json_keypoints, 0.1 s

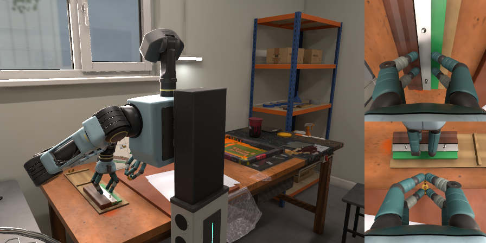R 308 2 77, 10 63 -77, 99 -16 1, 0, tips 19 -7 130, 19 7 130, -19 8 131, -19 -8 131. L 328 128 42, 2 11 -99, -21 -97 -11, 23, tips 19 19 130, 19 -21 130, -19 -20 131, -19 22 131. Base. Camera -648 698 574, 66 -73 -21, -74 -67 0
{"right": {"points": [295.2, -74.4, 169.3, 297.9, 3.1, 77.2, 317.7, 0.0, 77.3], "thumb": [18.6, -6.9, 130.1], "index": [18.6, 6.5, 130.2], "middle": [-18.6, 7.9, 131.1], "ring": [-18.6, -8.2, 131.0]}, "left": {"points": [325.4, 114.6, 161.1, 323.4, 106.4, 39.5, 332.5, 148.6, 44.2], "thumb": [18.8, 18.7, 130.2], "index": [18.6, -21.0, 130.3], "middle": [-18.6, -19.9, 130.6], "ring": [-18.6, 21.5, 130.9]}, "base": [0.0, 0.0, 0.000]}

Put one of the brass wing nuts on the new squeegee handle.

{"right": {"thumb": [18.6, -5.4, 129.4], "index": [18.6, 4.1, 129.4], "middle": [-18.6, 3.3, 129.4], "ring": [-18.6, -4.1, 129.2]}, "left": {"points": [325.4, 114.4, 166.8, 323.3, 106.2, 45.1, 332.6, 148.3, 49.9], "thumb": [18.9, 18.7, 130.1], "index": [18.6, -20.7, 130.4], "middle": [-18.6, -21.8, 131.1], "ring": [-18.6, 21.1, 130.8]}, "base": [0.1, 0.1, 0.000]}
